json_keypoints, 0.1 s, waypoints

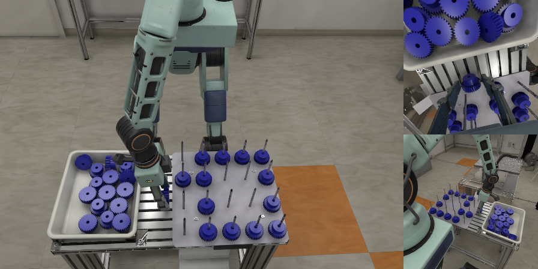R 480 -56 37, -1 19 -98, -100 -1 0, 61. Base. Camera 958 -6 871, -64 6 -76, 5 100 4
{"arm": {"points": [481.0, -78.1, 155.4, 520.7, -55.3, 37.3, 439.9, -56.5, 37.6]}, "base": [0.0, 0.0, 0.000]}

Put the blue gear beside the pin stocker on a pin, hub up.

{"arm": {"points": [480.4, -129.3, 139.7, 520.2, -68.7, 35.9, 439.5, -70.0, 35.6]}, "base": [0.2, -0.2, -0.001]}
